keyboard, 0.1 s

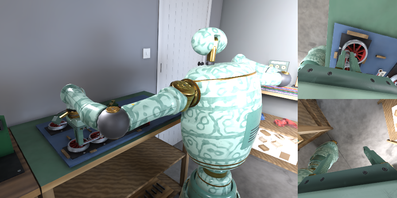R 623 376 1292, 0 100 3, 88 -1 48, 98. L -295 441 691, 0 100 0, -70 0 71, 14. Base. Camera 508, 0 33 94, 100 -1 0

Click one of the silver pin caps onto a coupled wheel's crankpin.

L> f2 x13
